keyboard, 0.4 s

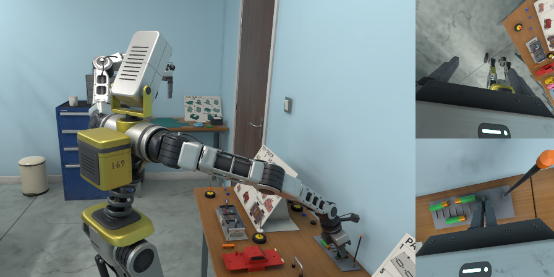R 525 689 949, 46 89 9, 18 0 -98, 6. L -223 202 1504, 0 100 0, 73 0 -69, 110. Base. Camera 721, 1 27 96, 100 -4 0

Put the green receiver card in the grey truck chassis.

R> a1 r18 x6
